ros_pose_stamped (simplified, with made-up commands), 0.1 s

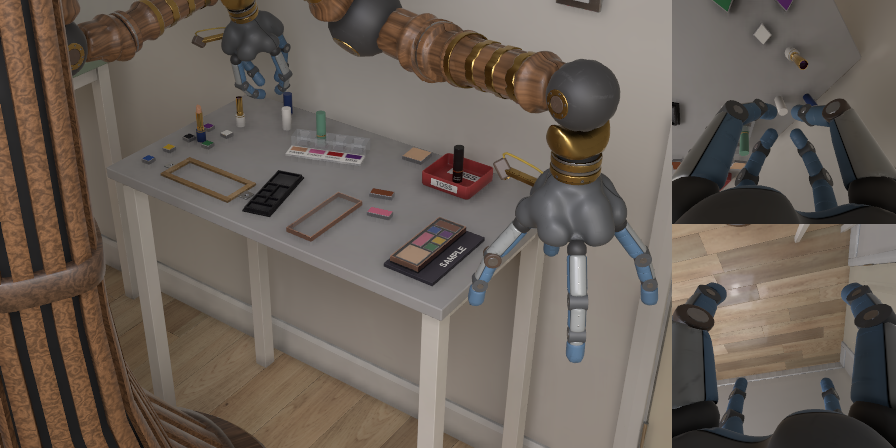R 494 -579 237, 3 0 -100, 88 -48 3, 195, tips 0 -110 179, 109 0 179, 0 109 179, -109 0 179. L 503 440 118, 30 14 -94, -38 93 2, 36, tips 0 28 179, 28 0 179, 0 -28 179, -28 0 178. Camera -214 -1402 1017, 36 76 -54, 90 -44 -2
right_pose: {position: {x: 0.4943, y: -0.5789, z: 0.2366}, orientation: {x: 0.860, y: 0.510, z: 0.012, w: 0.008}}
right_gripper: {position: 0.1954}
right_thumb: {thumb_x: 0.0000, thumb_y: -0.1096, thumb_z: 0.1789}
right_index: {index_x: 0.1094, index_y: 0.0000, index_z: 0.1790}
right_middle: {middle_x: 0.0000, middle_y: 0.1094, middle_z: 0.1790}
right_ring: {ring_x: -0.1094, ring_y: 0.0000, ring_z: 0.1790}
left_pose: {position: {x: 0.5025, y: 0.4398, z: 0.1181}, orientation: {x: -0.187, y: 0.968, z: 0.044, w: 0.161}}
left_gripper: {position: 0.0359}
left_thumb: {thumb_x: 0.0000, thumb_y: 0.0278, thumb_z: 0.1786}
left_index: {index_x: 0.0276, index_y: 0.0005, index_z: 0.1793}
left_middle: {middle_x: -0.0001, middle_y: -0.0276, middle_z: 0.1787}
left_ring: {ring_x: -0.0276, ring_y: -0.0003, ring_z: 0.1785}

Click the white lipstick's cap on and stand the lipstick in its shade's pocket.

right_pose: {position: {x: 0.4944, y: -0.5788, z: 0.2365}, orientation: {x: 0.860, y: 0.510, z: 0.012, w: 0.007}}
left_pose: {position: {x: 0.5099, y: 0.4290, z: 0.1105}, orientation: {x: -0.209, y: 0.961, z: 0.039, w: 0.177}}
left_gripper: {position: 0.0360}
left_thumb: {thumb_x: 0.0000, thumb_y: 0.0275, thumb_z: 0.1793}
left_index: {index_x: 0.0278, index_y: 0.0005, index_z: 0.1793}
left_middle: {middle_x: -0.0001, middle_y: -0.0270, middle_z: 0.1789}
left_ring: {ring_x: -0.0278, ring_y: -0.0003, ring_z: 0.1785}
